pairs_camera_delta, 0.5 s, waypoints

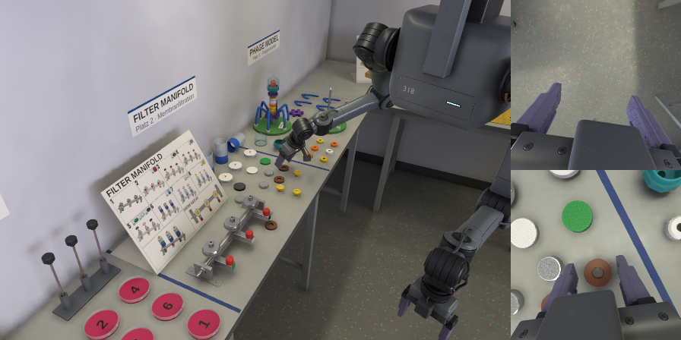R 118 -37 1609, -31 58 76, 70 -40 59, 56. L 413 383 938, 0 83 56, -65 -42 63, 94. Base. Camera 904, 0 -83 -56

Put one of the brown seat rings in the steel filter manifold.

R: position x=+0 y=+15 z=+10 rotation rx=-0.1 ry=-0.1 rz=+0.0 grip=-25 | L: position x=+0 y=+0 z=+0 | base forward=+0 left=+0 turn_left=+0.0
